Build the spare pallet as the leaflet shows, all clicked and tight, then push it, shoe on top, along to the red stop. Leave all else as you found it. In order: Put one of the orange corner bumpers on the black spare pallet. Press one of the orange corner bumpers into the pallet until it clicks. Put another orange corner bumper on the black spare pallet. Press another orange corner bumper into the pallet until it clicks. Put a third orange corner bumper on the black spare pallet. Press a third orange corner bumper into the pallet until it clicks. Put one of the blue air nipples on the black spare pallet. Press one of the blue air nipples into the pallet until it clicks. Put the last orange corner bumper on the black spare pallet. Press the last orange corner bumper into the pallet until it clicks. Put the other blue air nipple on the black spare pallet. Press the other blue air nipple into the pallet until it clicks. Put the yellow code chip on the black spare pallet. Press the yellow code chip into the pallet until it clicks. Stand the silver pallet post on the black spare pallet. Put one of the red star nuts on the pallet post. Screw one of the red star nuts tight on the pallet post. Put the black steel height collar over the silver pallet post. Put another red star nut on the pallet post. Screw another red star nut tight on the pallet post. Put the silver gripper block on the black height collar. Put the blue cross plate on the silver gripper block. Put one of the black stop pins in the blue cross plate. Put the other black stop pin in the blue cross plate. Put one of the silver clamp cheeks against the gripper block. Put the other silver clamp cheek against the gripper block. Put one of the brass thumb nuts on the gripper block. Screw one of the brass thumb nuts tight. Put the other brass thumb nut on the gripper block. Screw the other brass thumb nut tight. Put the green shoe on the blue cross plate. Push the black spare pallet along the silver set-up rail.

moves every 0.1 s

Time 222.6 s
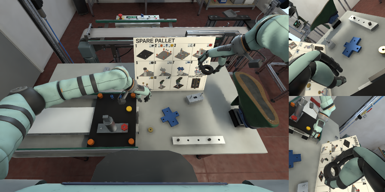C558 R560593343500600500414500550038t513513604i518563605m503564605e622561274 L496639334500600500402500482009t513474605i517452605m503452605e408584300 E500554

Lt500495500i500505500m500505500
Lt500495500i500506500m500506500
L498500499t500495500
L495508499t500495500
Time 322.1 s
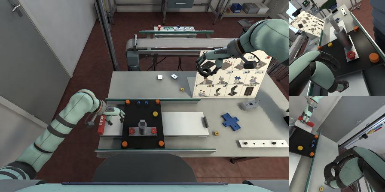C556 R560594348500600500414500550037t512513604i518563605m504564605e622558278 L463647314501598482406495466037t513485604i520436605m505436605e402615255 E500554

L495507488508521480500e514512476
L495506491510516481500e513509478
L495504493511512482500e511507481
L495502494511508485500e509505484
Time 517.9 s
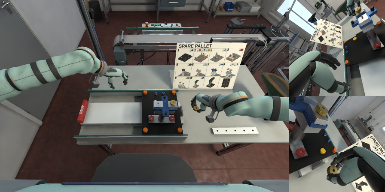C556 R559634327500600501462499592017t513523605i521552605m506552605e625555272 L467617349500600500413500451046t513490605i520432606m505431605e388566296 E500554

R469457498499480500500
R465461498499480500500
R461465498500481501500
R458470498500482501500
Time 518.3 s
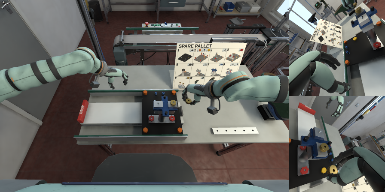C556 R543614326500600500434500575017t513523605i521552605m506552605e622546279 L467617349500600500413500451046t513490605i520432606m505431605e388567296 E500554

R455475497500483500500
R452482497500484500500
R451490497499486500500
R457500497500489501500m499491496
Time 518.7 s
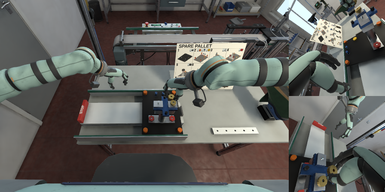C556 R522607325500600500417501556017t513523605i521552605m506552605e610545295 L467617349500600500413500451046t513490605i520432606m505431605e388567296 E500554

R469510497500493501500
R482512497500496501500
hold
R500500498
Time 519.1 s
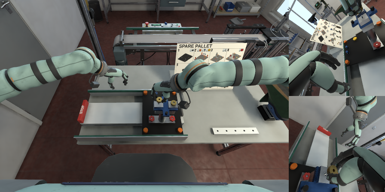C556 R513611325500600499413500550016t513522605i521552605m505552605e604550300 L468617349500600500413500451046t513490605i520432606m505431605e388566296 E500554

hold
hold
R500504501
R500509501
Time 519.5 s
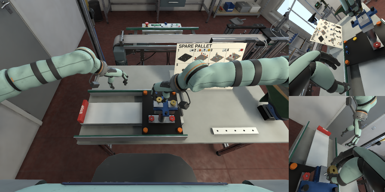C556 R513612325499600500413500550016t513522605i521552605m505552605e604551301 L467617349500600500413500451046t513490605i520432606m505431605e388567296 E500554

R500509500
R500507499
R500504498
hold
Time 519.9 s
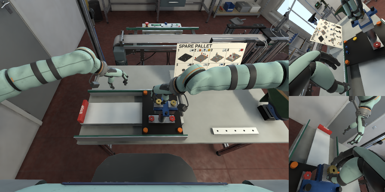C556 R513616325499600500413500550016t513522605i521552605m505552605e603554300 L467617349500600500413500451046t513490605i520432606m505431605e388566296 E500554

hold
hold
Re500507499
Re503526493
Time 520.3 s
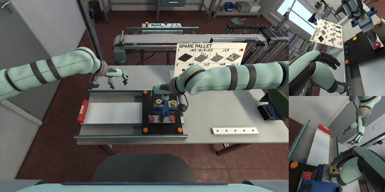C556 R513616325499600500413500550016t513522605i521552605m505552605e604555300 L467617349500600500413500451046t513490605i520432606m505431605e388566296 E500554

Re503543487
Re499549484
Re494552483
R500499499e489553481
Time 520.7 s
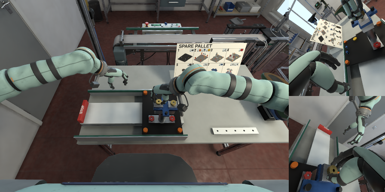C556 R513616325499600499413500550016t513522605i521552605m505551605e604576293 L467617349500600500413500451046t513490605i520432606m505431605e388566296 E500554

Re483552480
Re477551478
Re470550477
R500499499e465545478
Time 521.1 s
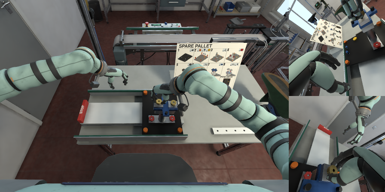C556 R513616325499600499413499550016t513522605i521552605m505551605e594598284 L467617349500600500413500451046t513490605i520432606m505431605e388566296 E500554

Re475527486
hold
R500499499501500499500
hold
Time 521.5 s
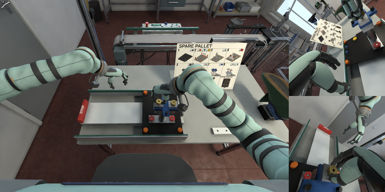C556 R513616325500600500413500550016t513523605i521552605m505551605e588605280 L467617349500600500413500451046t513490605i520432606m505431605e388566296 E500554

hold
R500499499t500516495i498493498m500490495
R500501499t500517495i498492498
hold
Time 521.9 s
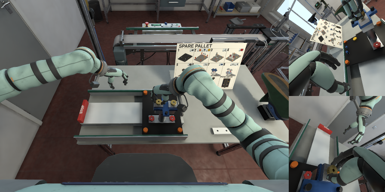C556 R513616325500600500413500550016t513523605i520552605m505551605e588606280 L467617349500600500413500451046t513490605i520432606m505431605e388566296 E500554

R501500499500504500500
R501500499500521500500e493508494
R501500499500540500500
R502500499500549500500e474517491
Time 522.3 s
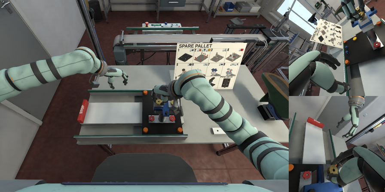C556 R513616325500600500433500575016t513523605i520552606m505551605e585608278 L467617349500600500413500451046t513490605i520432606m505431605e388566296 E500554

R502500499500550500500
R501500499501550500500
R502500499501547500500e444519483
R502499499501529500500
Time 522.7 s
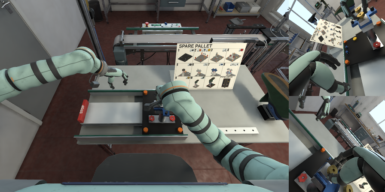C556 R513616326499600500502500600016t513522605i520552606m505551605e565617272 L468617349500600500413500451046t513490605i520432606m505431605e388566296 E500554

R501499499501510499500
hold
hold
R501499498t500513496i499494498m500492496
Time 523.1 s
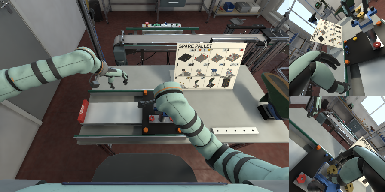C556 R513616325500600501510499599016t513522605i520552606m505551605e561618271 L468617349500600500413500451046t513490605i520432606m505431605e388567296 E500554

R500499498500495500500t500505499i500498499m500497499e509497506
R500499498499475500500t500499500i500501500m500501500e543485521
R501499498499456500500t500499500
R502499498500448500500t500498500i500502500m500502500
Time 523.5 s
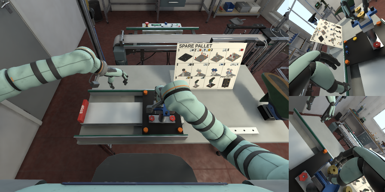C556 R513616325501600500475500597019t513521605i521553606m505553605e577612278 L468617349500600500413500451046t513490605i520432606m505431605e388566296 E500554

R501498499500446501500t500498500i500502500m500502500e548473510
R500497499499445501500t500495500i500507500m500507500
R500497498500445501500i499509499m500508500e519481510
R500498499500446501500t500498500i499507499m500506500
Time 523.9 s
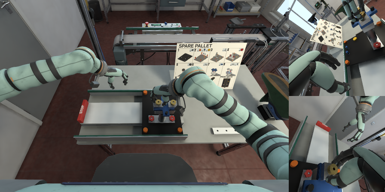C556 R513616325502600500411501546029t513517605i521560606m505559605e592601282 L467617349500600500413500451046t513490605i520432606m505431605e388566296 E500554

R500498500499446501500i499502500e497483521
R500498501499446501500
R500498500499445501500e483481529
R500498499499445500500
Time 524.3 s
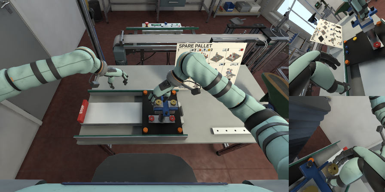C556 R513617325501600500406501465032t513517605i520562606m505561605e588593293 L467617349500600500413500451046t513490605i520432606m505431605e388566296 E500554

R499497499500446500500t500504500i500496500m500498500
R499497499500446500500t500506500i500494500m500495500e470474529
R499498498500450500500t500506500i500494500
R499498499500470500500t500505500i500494500m500495500
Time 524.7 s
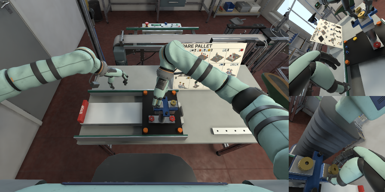C556 R513617325500600500460500408023t513522605i520557606m505558605e577583305 L467617349500600500413500451046t513490605i520432606m505431605e388566296 E500554

R500498499500495500500t500505500i500499500m500495500
R501498499500522500500t500504500i500499499m500495500
R502499499500544500500t500501499i500497499m500499500e522523479
R502499499500552500500t501507498i500493499m500498499
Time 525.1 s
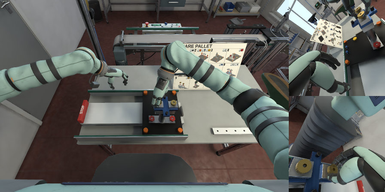C556 R513617325500600500437500422019t512523605i520556605m505555606e581586301 L468617349500600500413500451046t513490605i520432606m505431605e388567296 E500554

R502499499500554500500t502514496i499490498m500494497e525525470
R501499499500555501500t503518494i499490497m499492496
R501499499501555501500i498490497e519520470
R501498499501554501500t505517495i498490497m499492497
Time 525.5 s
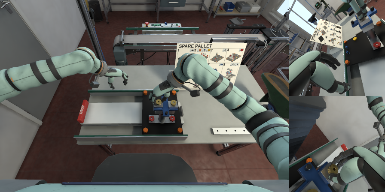C556 R513617325501600500400501495016t511525604i521555606m505554604e591596289 L467617349500600500413500451046t513490605i520432606m505431605e388566296 E500554

R500498498500554501500i498489497e506516478
R500499498500554501500
R500498498501554500500e488517489
R499498498501554500500
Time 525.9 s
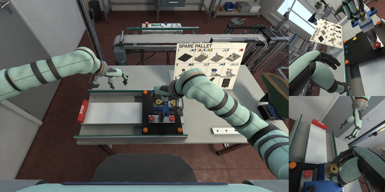C556 R513617325501600499428501570016t512525604i521555606m504553604e591603281 L467617349500600500413500451046t513490605i520432606m505431605e388567296 E500554

R499499499501554500500e463523496
R499498499501554500500
R499498499501551500500
R500498499501532500500m501495498
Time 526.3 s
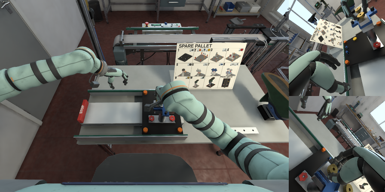C556 R513617325500600499492501600016t512525605i521554606m504552604e569614277 L467617349500600500413500451046t513490605i520432606m505431605e388566296 E500554

R500498499501511499500
hold
hold
R500498499500499500500t504513496i498492498m500496499
